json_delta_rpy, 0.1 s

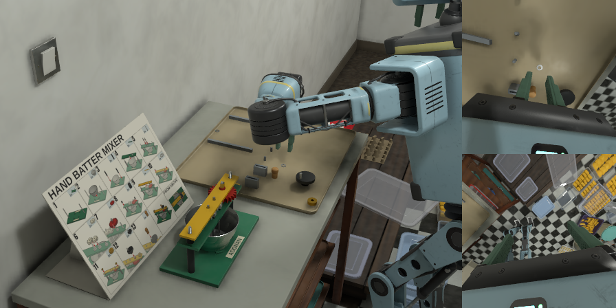R 383 -347 346, 0 0 -100, 0 -100 0, 110. L 406 290 75, -1 1 -100, -89 -46 0, 28. Base. Camera -730 1453 1067, 65 -54 -53, -64 -77 1

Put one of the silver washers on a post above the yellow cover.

{"left": {"position": {"x": -0.4, "y": -0.4, "z": -12.0}}}
